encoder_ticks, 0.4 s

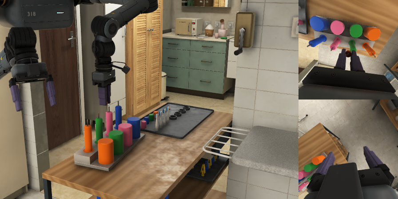R joints 7 10 -3 120 16 -101 -2, 507 -302 294, 44 -10 -89, -16 -99 3, 94. L joints 86 14 -108 98 -72 -6 16, 416 32 211, 0 0 -100, 37 -93 0, 18. Torso joints 758. Camera 1459 -793 619, -67 69 -29, 72 70 1
2124,2167,2010,3415,2236,899,2020,94,3030,2204,818,3162,1231,1980,2227,18,758

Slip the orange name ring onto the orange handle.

2123,2165,2011,3415,2236,900,2019,94,3037,2029,809,2968,1241,2047,2226,16,759
